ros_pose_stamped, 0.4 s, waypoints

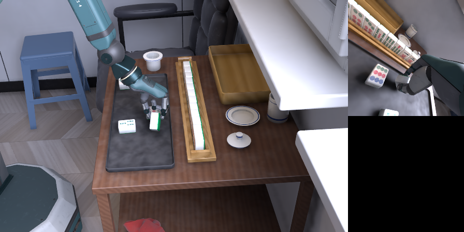R 663 -1 53, 0 -5 -100, 100 4 0, 12, tips 15 28 125, 15 65 126, 7 44 67. Camera 930 -972 779, -17 79 -59, 98 19 -3
pose: {position: {x: 0.6630, y: -0.0013, z: 0.0531}, orientation: {x: 0.694, y: 0.720, z: -0.015, w: 0.017}}
gripper: {position: 0.0115}
thumb: {thumb_x: 0.0150, thumb_y: 0.0279, thumb_z: 0.1246}
index: {index_x: 0.0154, index_y: 0.0649, index_z: 0.1260}
middle: {middle_x: 0.0066, middle_y: 0.0440, middle_z: 0.0671}

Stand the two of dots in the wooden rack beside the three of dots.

pose: {position: {x: 0.6685, y: -0.0084, z: 0.0551}, orientation: {x: 0.855, y: 0.473, z: 0.188, w: -0.098}}
gripper: {position: 0.0000}
thumb: {thumb_x: 0.0152, thumb_y: 0.0342, thumb_z: 0.1233}
index: {index_x: 0.0161, index_y: 0.0591, index_z: 0.1247}
middle: {middle_x: 0.0065, middle_y: 0.0440, middle_z: 0.0667}
